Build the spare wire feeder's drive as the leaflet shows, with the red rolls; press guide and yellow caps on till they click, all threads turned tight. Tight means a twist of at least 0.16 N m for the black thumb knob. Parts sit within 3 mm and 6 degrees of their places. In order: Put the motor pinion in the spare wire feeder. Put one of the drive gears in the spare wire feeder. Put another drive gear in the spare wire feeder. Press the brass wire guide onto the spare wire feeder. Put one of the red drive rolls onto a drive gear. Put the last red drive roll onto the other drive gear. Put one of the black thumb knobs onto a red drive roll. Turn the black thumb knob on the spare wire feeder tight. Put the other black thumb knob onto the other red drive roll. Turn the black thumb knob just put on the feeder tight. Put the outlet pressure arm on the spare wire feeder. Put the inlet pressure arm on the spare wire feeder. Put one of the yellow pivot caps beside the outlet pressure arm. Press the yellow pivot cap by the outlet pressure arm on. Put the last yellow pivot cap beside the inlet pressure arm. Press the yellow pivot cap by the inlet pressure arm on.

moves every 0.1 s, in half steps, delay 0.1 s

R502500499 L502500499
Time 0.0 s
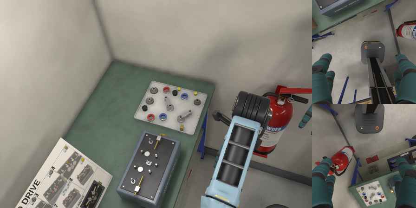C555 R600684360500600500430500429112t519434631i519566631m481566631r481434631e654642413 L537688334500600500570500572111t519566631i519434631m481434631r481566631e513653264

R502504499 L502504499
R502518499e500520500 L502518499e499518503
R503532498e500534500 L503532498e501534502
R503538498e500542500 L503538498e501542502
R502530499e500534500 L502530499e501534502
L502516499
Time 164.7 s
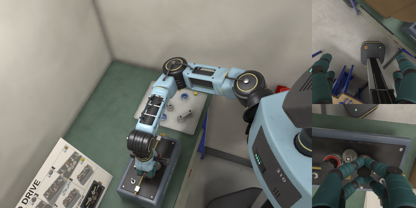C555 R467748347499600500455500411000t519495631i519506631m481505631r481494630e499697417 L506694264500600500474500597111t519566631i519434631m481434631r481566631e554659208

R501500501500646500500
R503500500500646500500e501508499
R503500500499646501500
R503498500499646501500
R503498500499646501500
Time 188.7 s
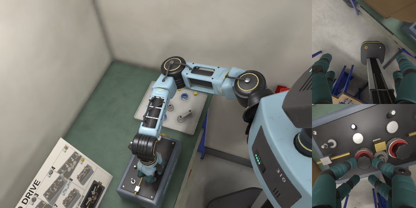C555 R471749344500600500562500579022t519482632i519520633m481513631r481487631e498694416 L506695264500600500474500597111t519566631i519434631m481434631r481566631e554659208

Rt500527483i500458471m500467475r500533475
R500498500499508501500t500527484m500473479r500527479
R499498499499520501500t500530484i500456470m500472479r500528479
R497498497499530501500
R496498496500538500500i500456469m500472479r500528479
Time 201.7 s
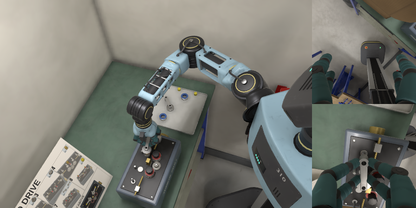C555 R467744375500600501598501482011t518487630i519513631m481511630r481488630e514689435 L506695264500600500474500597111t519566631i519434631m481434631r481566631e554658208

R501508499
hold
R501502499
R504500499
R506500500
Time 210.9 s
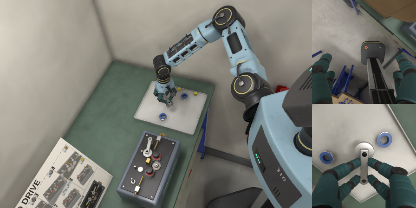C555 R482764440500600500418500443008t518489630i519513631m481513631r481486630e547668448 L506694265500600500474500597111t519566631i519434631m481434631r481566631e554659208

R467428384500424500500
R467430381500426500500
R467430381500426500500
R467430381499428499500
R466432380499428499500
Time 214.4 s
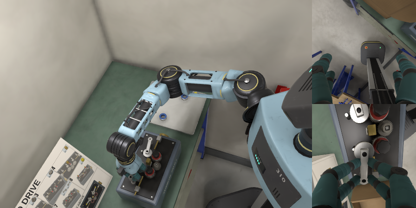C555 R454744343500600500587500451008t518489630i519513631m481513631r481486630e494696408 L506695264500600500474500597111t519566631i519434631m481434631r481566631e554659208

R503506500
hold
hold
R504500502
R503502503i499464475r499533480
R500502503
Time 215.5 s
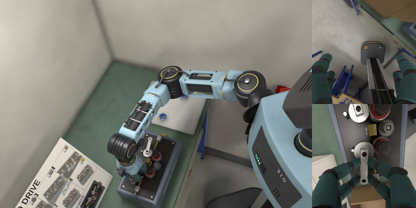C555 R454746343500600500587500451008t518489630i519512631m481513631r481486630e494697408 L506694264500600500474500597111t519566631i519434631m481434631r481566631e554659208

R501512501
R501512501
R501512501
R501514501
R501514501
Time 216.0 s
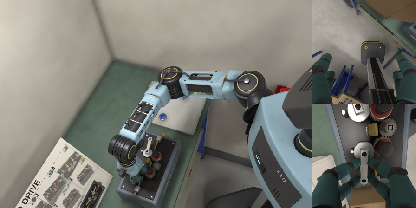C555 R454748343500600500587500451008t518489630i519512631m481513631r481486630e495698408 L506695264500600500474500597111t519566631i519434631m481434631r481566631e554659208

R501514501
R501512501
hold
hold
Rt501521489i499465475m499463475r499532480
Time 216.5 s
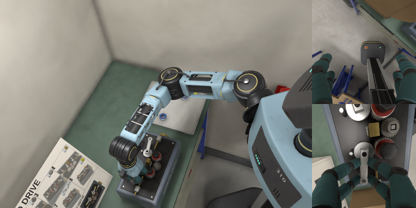C555 R454751343500600500587500451008t518488630i519512631m481513631r481486630e495699408 L506694264500600500474500597111t519566631i519434631m481434631r481566631e554659208

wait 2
R501504501t500511495i499480490m499479490r499518492
Rt500501500i500500501m500501500r500501500
R500502500t500498500i500502500m500502500r500498500
R500500500t500496500i500504500m500504500r500496500
R501498499
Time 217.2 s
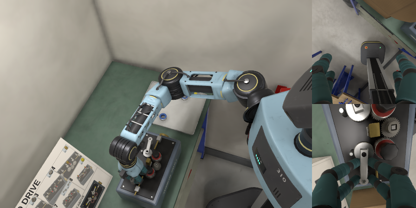C555 R454751343500600500587500451012t518486631i519514631m481516632r481484631e495699408 L506694264500600500474500597111t519566631i519434631m481434631r481566631e554659208

R503496500i500503500
R503492500r500501500
R504488502t500499500m500502500r500501500
R504474502500502500500t500499500i500501500e496484501
R505458506500508500500t500498500m500501499r500499500
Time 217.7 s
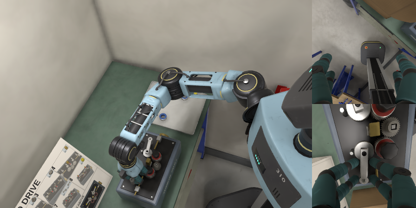C555 R454750343500600500587500451018t518483631i519517631m481518632r481483631e495699408 L506695264500600500474500597111t519566631i519434631m481434631r481566631e554659208

R517446528500532500500
R536446557500558500500
R551460589500576500500
R566478611500584500500
R571492622500586500500
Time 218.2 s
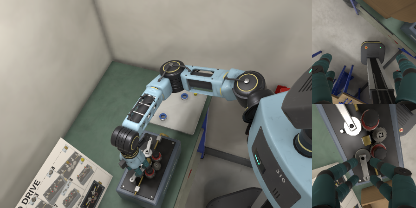C555 R459741352499600500569500428020t518481631i519518631m481519631r481482631e500694419 L506695264500600500474500597111t519566631i519434631m481434631r481566631e554659208

R575500626499586499500
R575504626500584497500
R577504625500584497500
R577506625500584497500
R578504627500584497500
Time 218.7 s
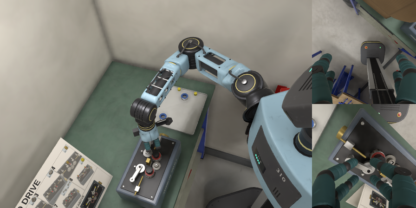C555 R472741376499600499520500402021t518481631i519518631m481519631r481482631e521686440 L506695264500600500474500597111t519566631i519434631m481434631r481566631e554659208

R578506627500584497500
R576508628501584499500
R575516626501584499500e631410521
R574522625501584499500e624420508
R574530622500584497500e615434498
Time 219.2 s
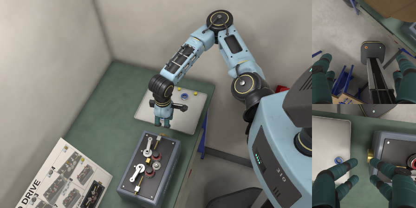C555 R486744401499600500464499407021t518481631i519518631m481519631r481482631e547668448 L506694265500600500474500597111t519566631i519434631m481434631r481566631e554659208

R574536619499584499500e600440487
R574542619500584500500e587448483
R571544619501584499500e576456482
R571544619501584499500
R571544619501584499500
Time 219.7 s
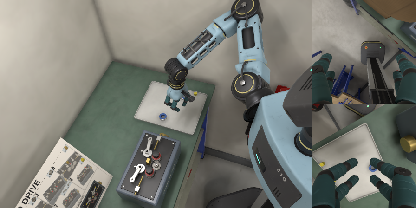C555 R500751425500600499419499441021t518481631i519518631m481519631r481482631e564658445 L506694265500600500474500597111t519566631i519434631m481434631r481566631e554659208

R573544618501584499500
R573544618503582500500
R573546618501584501500
R570550615501584501500
R563556605500582500500
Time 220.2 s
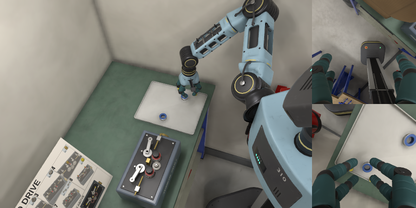C555 R513761448499600499400499494021t518481631i519518631m481519631r481482631e571655443 L506694265500600500474500597111t519566631i519434631m481434631r481566631e554659208

R554562589501576499500e494528511
R537564558501556499500
R521558532503534500500
R509540510503516500500
hold
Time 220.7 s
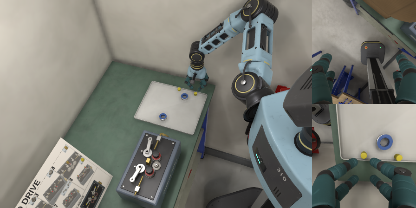C555 R521772462500600499406500534021t518481631i519518631m481519631r481482631e569660445 L506694265500600500474500597111t519566631i519434631m481434631r481566631e554659208

hold
hold
hold
R501508499t500499500i500502500m500501500r500498500
R502516496
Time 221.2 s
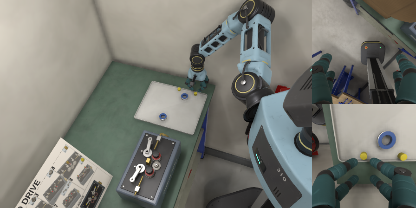C555 R521774462500600500407500536021t518481631i519518631m481519631r481482631e568661446 L506694265500600500474500597111t519566631i519434631m481434631r481566631e554659208

R502526496
R503528497
R501526499
R501522499
R501516499
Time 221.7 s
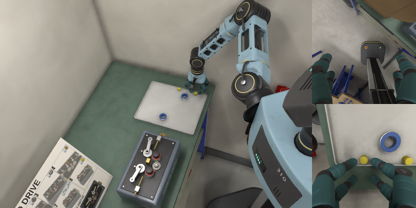C555 R521780462500600500407500536023t518480631i519520631m481520631r481480631e564663447 L506694265500600500474500597111t519566631i519434631m481434631r481566631e554659208

R501510499
hold
hold
hold
Rt500504500i500495500m500496500r500504500
hold
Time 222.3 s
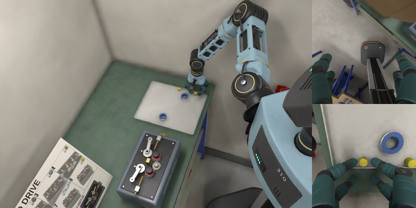C555 R521781462500600500407500536022t518481631i519519631m481519631r481480631e563664447 L506694265500600500474500597111t519566631i519434631m481434631r481566631e554659208

Rt500504500i500495500m500496500
Rt500504500i500495500m500496500r500504500
Rt500504500i500495500m500496500r500504500
Rt500499500i500499500m500496500r500504500
Ri500500499m500496500r500504500
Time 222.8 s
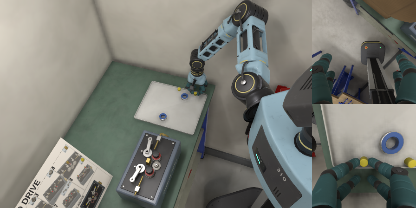C555 R521781462500600500407500536013t518485631i519515632m481513631r481486631e563664447 L506694265500600500474500597111t519566631i519434631m481434631r481566631e554659208

Ri500500499m500496500r500504500
Rm500496500r500504500
Rm500496500r500504500
Rm500496500r500504500
Rm500496500r500504500
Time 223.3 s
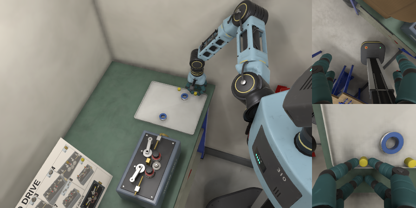C555 R521781462500600500407500536015t518484631i519515631m481508631r481492631e563664447 L506694265500600500474500597111t519566631i519434631m481434631r481566631e554659208

Rm500498500r500502500
Rt500504499i500494498m500495498r500505498
Rt500508498i500488496m500489495r500510495
Rt500510497i500485494m500486493r500514493
hold
Rt500509496i500486494m500487493
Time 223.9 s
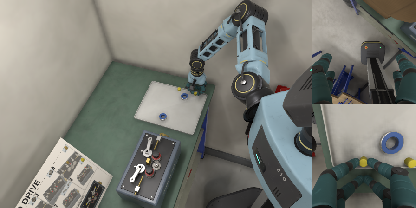C555 R521781462500600500407500536011t518486631i519513630m481505631r481494630e563664447 L506694265500600500474500597111t519566631i519434631m481434631r481566631e554659208

hold
hold
R504474499
R502446496
R488414478
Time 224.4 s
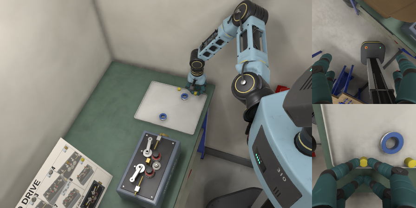C555 R521781462500600500407500536011t518486630i519513630m481505630r481494630e564664447 L506695265500600500474500597111t519566631i519434631m481434631r481566631e554659208

R472396455
R456394429e532456479
R443400411499498499500
R436410401
R432416396
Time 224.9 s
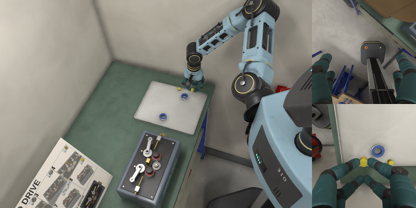C555 R514761451500600501407500536011t518486630i519513630m481505630r481494630e570654443 L506695264500600500474500597111t519566631i519434631m481434631r481566631e554659208

R431418392
R430420391
R430424388
R429430386
R425442382
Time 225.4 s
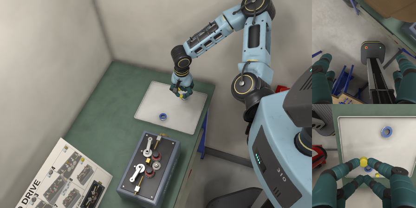C555 R500746431500600500407500536011t518486630i519513630m481505630r481494630e565654444 L506694265500600500474500597111t519566631i519434631m481434631r481566631e554659208

R422456379
R419470376
R418478375
R418484372
R419488373
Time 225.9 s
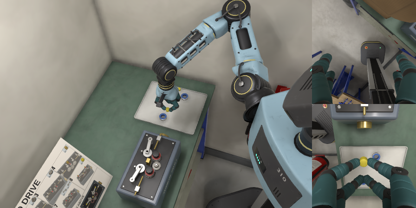C555 R485738407501600500407501535011t518486630i519513630m481505630r481494630e544667447 L506694265500600500474500597111t519566631i519434631m481434631r481566631e554659208

R422496376
R430506388
R450522416
R471534448
R488530475
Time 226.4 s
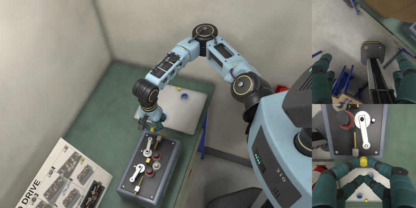C555 R471739386501600500407501536011t518486630i519513630m481505630r481494630e523686441 L505695264500600500474500597111t519566631i519434631m481434631r481566631e554659208

hold
hold
hold
hold
hold
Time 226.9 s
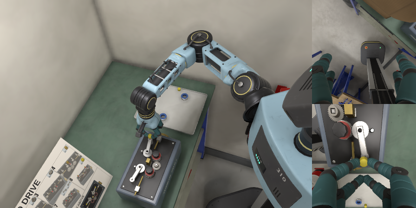C555 R470743384500600500407500536011t518486630i519513630m481505630r481494630e522687440 L506694264500600500474500597111t519566631i519434631m481434631r481566631e554659208

R501500501
R500502500
R499506501
R499510499
R500512500
R501512499e494496497
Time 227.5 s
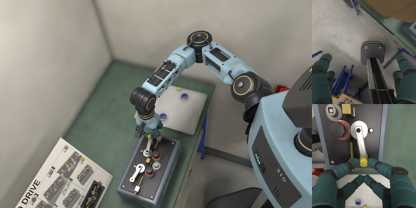C555 R469744384500600500407500536011t518486630i519513630m481505630r481494630e521688440 L506694264500600500474500597111t519566631i519434631m481434631r481566631e554659208

R501512499e496494498
R503510500e499500499
R503512500e499504499
R503512500
R501510499
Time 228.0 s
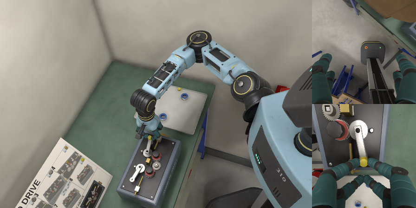C555 R469747384500600500407500536011t518486630i519513630m481505630r481494630e521688440 L506695264500600500474500597111t519566631i519434631m481434631r481566631e554659208

hold
hold
R503504500t500506498i500489495m500490495r500510495
Rt500502500i500496499m500497499r500503499
R503502500t500499500i500501500m500501500r500499500
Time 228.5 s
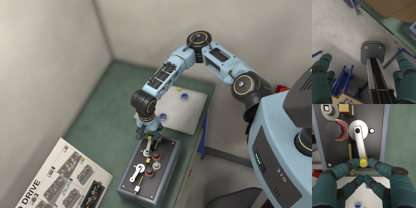C555 R469747384500600500407500536011t518486630i519513630m481505631r481494630e521688440 L506694264500600500474500597111t519566631i519434631m481434631r481566631e554659208

R503498500t500497500i500503500m500503500r500497500
R503490500t500495500i500505500m500505500r500495500
R503482500t500494500i500506500m500511500r500490500
R504476499t500497500i500503500m500510500r500491500
R506474497t500500501m500508500r500493500
